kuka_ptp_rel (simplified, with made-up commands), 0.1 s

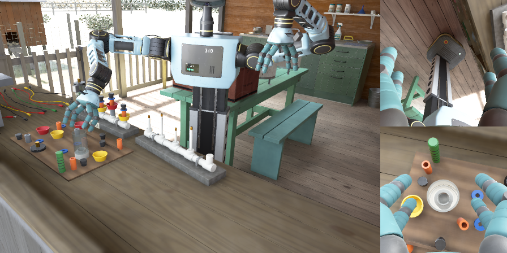R joints 111 68 -123 109 -125 51 -24, 583 -341 1023, 64 -10 -76, -15 -99 0, 78, tips 19 -47 131, 19 47 131, -19 47 131, -19 -47 131. L joints 160 72 -123 110 -59 115 -11, 349 339 1254, 0 0 -100, 64 -77 0, 112, tips 19 66 131, 19 -66 131, -19 -66 131, -19 66 131. Torso joints 751. Base. Camera 1413 355 1465, -88 -27 -40, -31 95 3

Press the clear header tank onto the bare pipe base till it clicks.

R: PTP_REL {A1 -1.53, A2 -0.54, A3 -0.11, A4 -0.58, A5 -1.61, A6 -0.93, A7 1.40}
R: GRIP(78.6)
